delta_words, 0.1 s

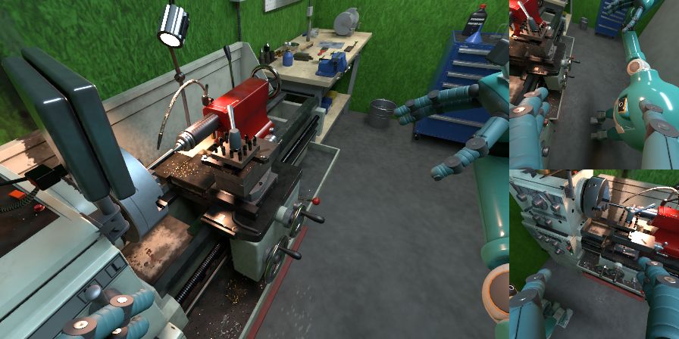R 258 225 331, -75 65 10, 7 -7 99, 126, tips 0 -72 146, 12 71 147, -12 71 147. L -41 197 36, 52 64 57, 83 -22 -51, 126, tips 0 75 145, 12 -74 147, -12 -74 147. Camera 1522, -2 65 76, 100 3 0

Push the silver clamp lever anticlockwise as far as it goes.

R left 15 down 22 away 11 tipaway 1 tipleft 2 close 7t500506501i500496500m500496500 L right 0
